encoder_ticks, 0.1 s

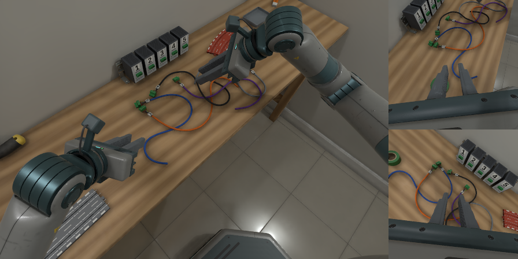R joints 51 41 -31 122 -121 95 16, 645 -212 139, 54 31 -78, 59 -80 9, 26. L joints 55 36 -46 122 -113 79 15, 598 56 109, 34 -58 -74, -82 -56 6, 26. Torso joints 607. Base. Camera 319 115 627, 35 -34 -87, -63 -77 5
2631,2518,1691,3440,666,3126,2228,26,2674,2456,1523,3434,763,2952,2216,26,607,0,0,2048

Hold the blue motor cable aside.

2692,2390,1588,3363,564,3215,2395,26,2692,2418,1482,3406,716,2981,2223,26,607,0,0,2048
